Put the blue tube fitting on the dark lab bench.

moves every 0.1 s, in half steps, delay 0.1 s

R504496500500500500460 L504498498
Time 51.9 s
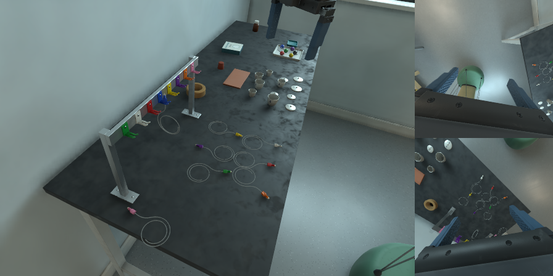C544 R549552378500600500550500413110e643504464 L597539248500600500450500587110e683502156

R500498500504496500460
R494502496511490500460
R485506491517482499500 L504496498
R478510485522474501500
R474510485524472500500
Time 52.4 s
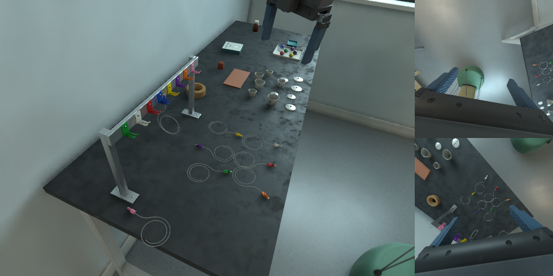C544 R546554377500600509558507419110e640496460 L597539248500600500450500587110e684503156

R475510487524470500460
R474510490527470501460
R473512488527470501460
R473510488526472500477
R475510487524472500500
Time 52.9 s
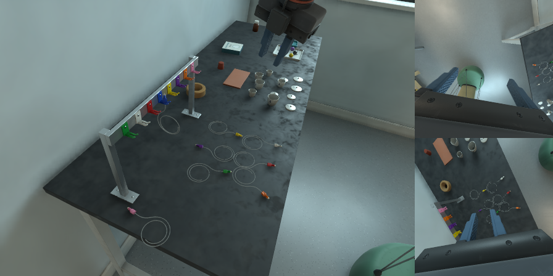C544 R538558374496595531577523440024e632480445 L597539247500600500450500587110e683502156

R473510488525472502500
R473510488527470501500
R473510488526470500500
R473510488526472500500
R473510488527472501500
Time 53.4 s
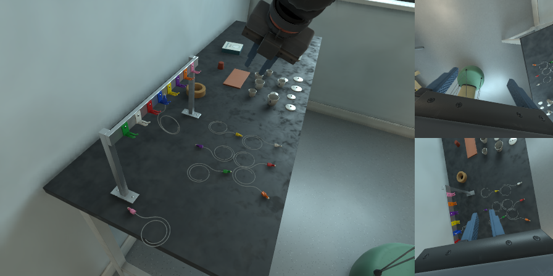C544 R530562371486586550589533469024e624471430 L597539247500600500450500587110e683502156

R473510488525470502500
R474510490524470500500
R474510490526472500500
R473510488526472500500
R473512488526472500500
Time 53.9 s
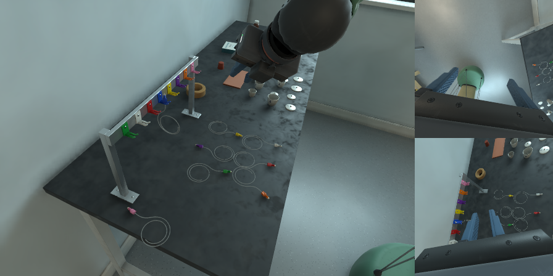C544 R522565368471572563593536501024e618465416 L597539247500600500450500587110e683502157

R472512491526470500500e466516456
R472510491527470501500e464532472
R473512492525472502500e466530471
R473510492527470501500e467522464
R472508491526470500500e469530474
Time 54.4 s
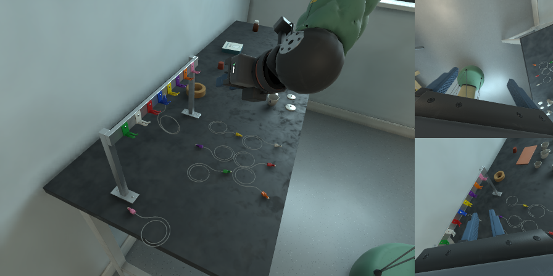C544 R514570365455557568589532532024e612468408 L597539248500600500450500587110e683502157

R472510491526470500500e469534479
R471512493524472500500
R471510493527470501500e474518466 L503496501
R471510493527470501500e474534485
R472512495526470500500e474538490
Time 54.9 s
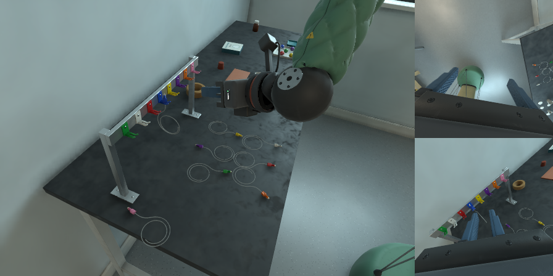C544 R506573363437542566577520561024e607471404 L597539248500600500450500587110e683502157

R471512498526470500500
R470508496527470501500
R465510500524474500500
R456514504518478501500e476532480
R459512507512486501500e476546500
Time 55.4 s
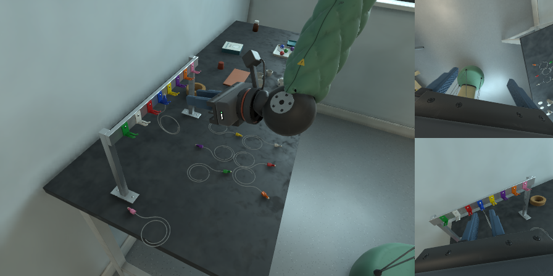C544 R496577363423529557560504580024e604474401 L597539248500600500450500587110e683502157

R474510509506490499500e480546509
R491500508e486530504
Re489520494
R504492498501500502500
hold
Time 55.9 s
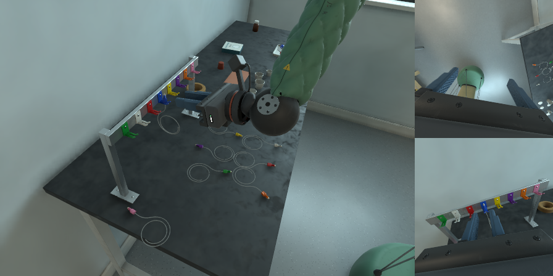C544 R491580365419527553555500584024e603480405 L597539248500600500450500587110e683502157

hold
R485508511500498500500
R459524531
R448528540502498499500
R455518533
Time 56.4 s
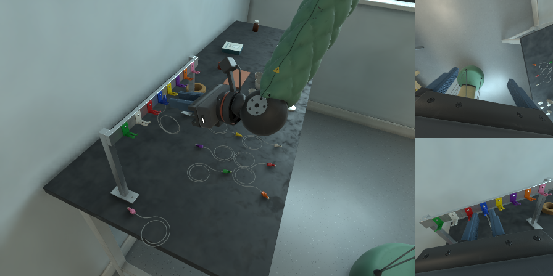C544 R485583369419526552554500584024e602483405 L597539248500600500450500587110e683502157

R470506522
R482500514
R492496508
hold
hold
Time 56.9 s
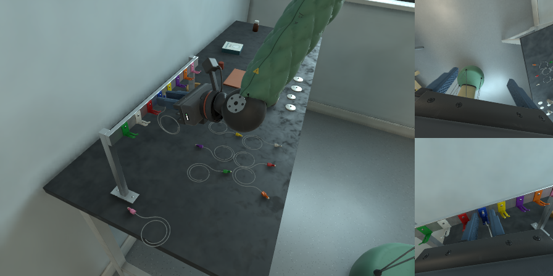C544 R479585373419526552554499584024e600486404 L597539248500600500450500587110e683502157

hold
hold
hold
R506492499
hold
hold
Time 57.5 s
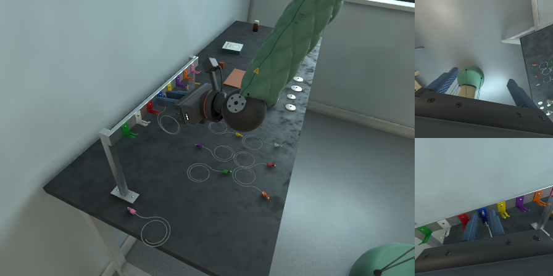C544 R479585373419526552554499584024e600486404 L597539248500600500450500587110e683502157

R504494500
hold
R504494498501500502475
hold
hold
R503496501
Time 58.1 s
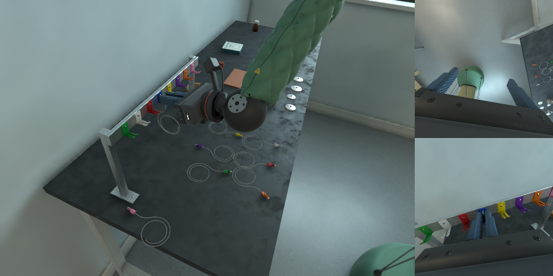C544 R479585373419525552554499584008e600486404 L597539248500600500450500587110e683502157

hold
R503490501498500501500
R504482500
R514480496
R528482490
R548486481
R565490474
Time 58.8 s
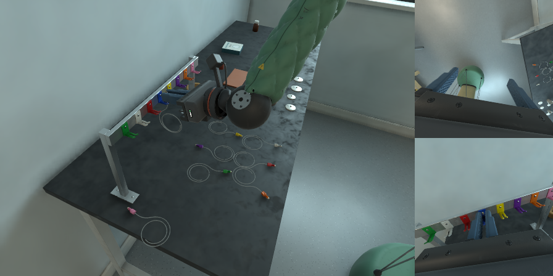C544 R481583372418526552554500584008e601484406 L597539248500600500450500587110e683502157

R552494479
hold
hold
R502498499
hold
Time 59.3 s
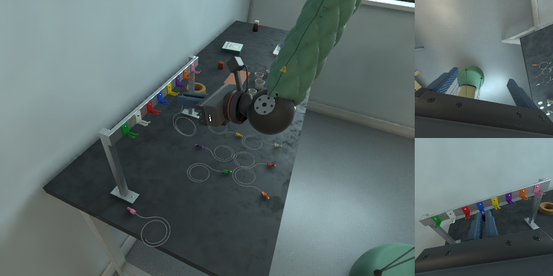C544 R490582369418526552554500584008e603482407 L597539248500600500450500587110e683502157

hold
hold
R504492500
hold
hold
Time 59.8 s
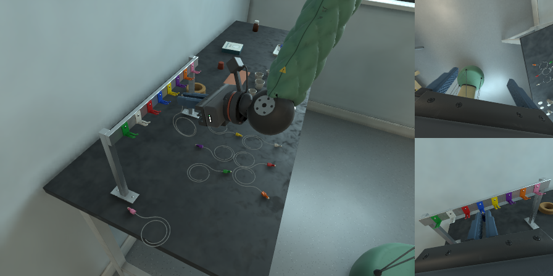C544 R490582368418526552554500584008e603482407 L597539248500600500450500587110e683502157

R504496498
hold
R506496493497500497500
R514498481493500490500
R522502466488502483500
R530506450483502477500
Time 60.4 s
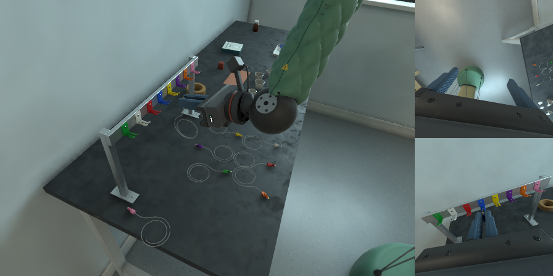C544 R492582366420531551554500584008e603481407 L597539248500600500450500587110e683502157

R533512442479502472500
R535518441477502468500e489510490 L504498498
R536524443477502467500e486516489
R532530444477500467500e483522486
R531534447479500468500
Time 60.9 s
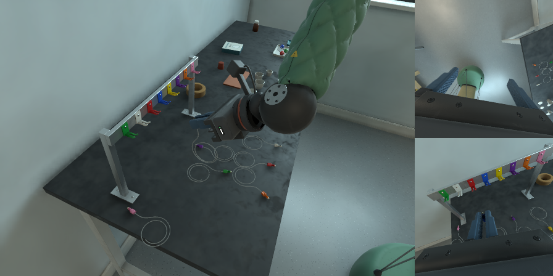C544 R500588351433559544556502583008e604481407 L597540248500600500450500587110e683502157

R529538452480502469500
R528544455478502470500
R525550458477502468500
R522554464477502468500
R519556470477502468500
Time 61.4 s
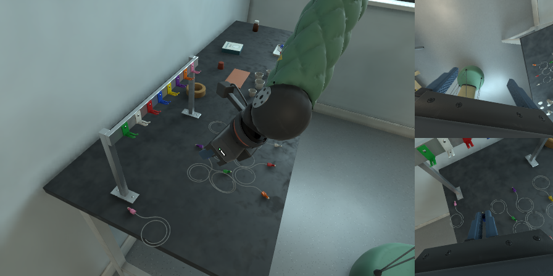C544 R506600339453582532558502582008e601485406 L597540247500600500450500587110e683502157

R519560474477502468500
R516562478477502468500
R514564481477502468500
R512564484477502468500e472550471
R510566489478500470500e471546465
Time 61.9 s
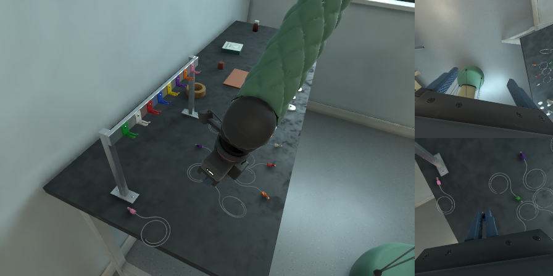C544 R509617333479597514560501580008e596497406 L597540248500600500450500587110e683502157

R509564490478500470500e471546458
R508564492479502472500e470550456
R507556495483502477500e470542447
R504546498488502483500e473520433
R504532498493500490500e477510433
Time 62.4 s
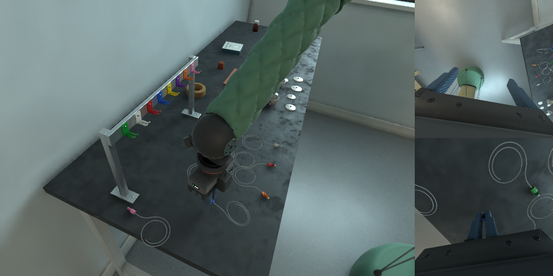C544 R510634331503600497561500579008e591505399 L597540248500600500450500587110e683502157

R503512497496500495500e483510451
Re486516469
R503500503
hold
hold
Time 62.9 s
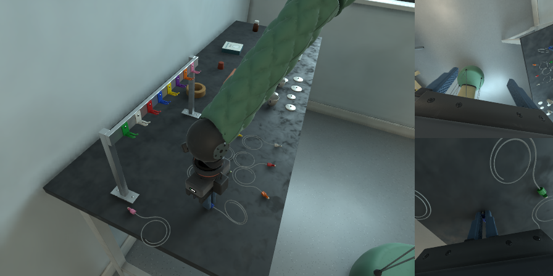C544 R510638331507600494561501579008e589503392 L597539247500600500450500587110e683502157

R503500501503500501516
hold
hold
R503498501500500500500
R503490501
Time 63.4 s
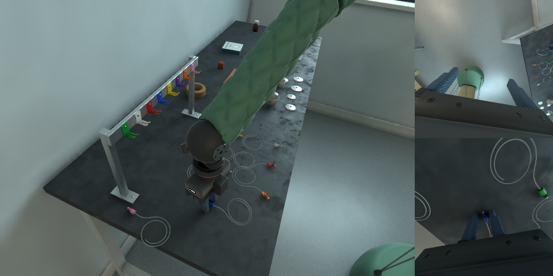C544 R510638331507600495561500579024e589503392 L597540247500600500450500587110e683502157

R503470501
R508442499
R515412495e512464503
R525394491e518452505
R535386485e521450508
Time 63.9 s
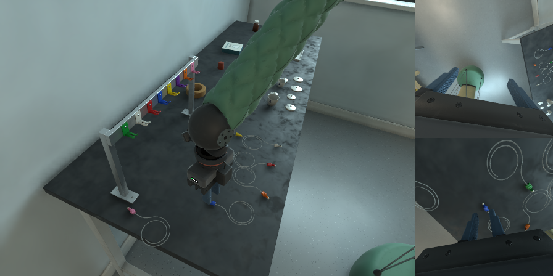C544 R512626331507600494561500579024e592497395 L597540248500600500450500587110e683502156

R536406487e516462506
R520444491
R507480497
hold
hold
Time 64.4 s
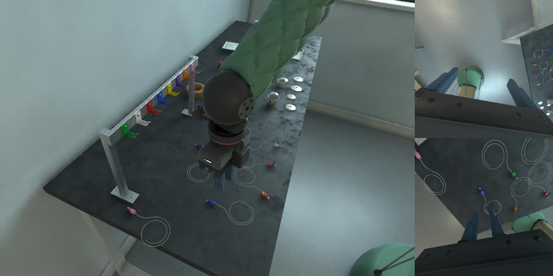C544 R517611328507600494561500579024e598486399 L597540248500600500450500587110e683502157

hold
hold
hold
hold
hold
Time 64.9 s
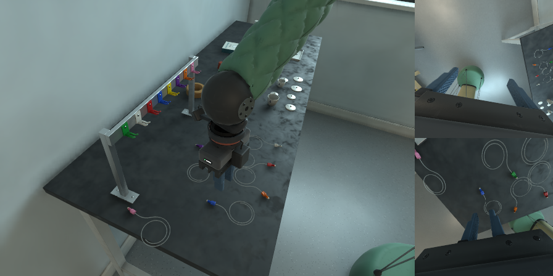C544 R517610328507600494561500579024e598486399 L597539248500600500450500587110e683502156

R502496499
hold
hold
hold
hold
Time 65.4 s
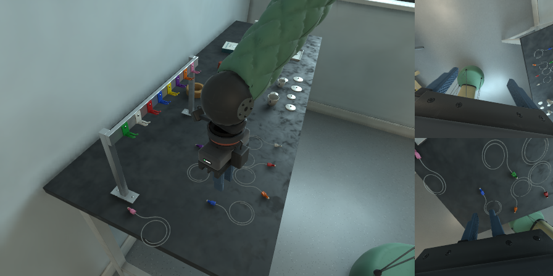C544 R516610328507600494561500579024e598486399 L597540248500600500450500587110e683502157

hold
hold
hold
hold
hold
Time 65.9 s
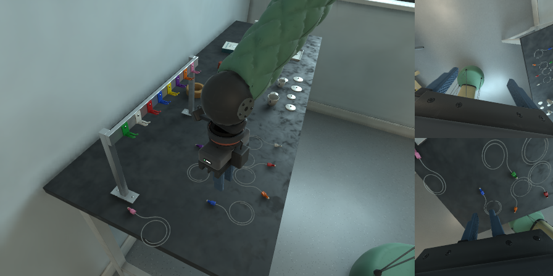C544 R516610328507600494561500579024e598486399 L597540248500600500450500587110e683502157

done
